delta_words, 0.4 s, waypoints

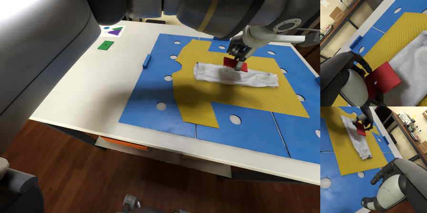R 509 141 108, 0 100 0, -40 0 92, 17, tips 12 18 105, 13 60 105, 5 37 62, -8 34 55, -18 33 50. L 260 231 324, 0 100 0, -33 0 -94, 28, tips 14 -12 91, 14 -68 92, 6 -37 54, -9 -36 48, -18 -34 43. Head 12 57. Camera 1084, 0 84 54, 100 0 0

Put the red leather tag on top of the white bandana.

R right 0 tipaway 0t500499500i500500500m500500500r500500500l500500500 L right 12 down 12 near 5 ccw 9 close 15t500491498i501511497m500500500r500500500l500500500
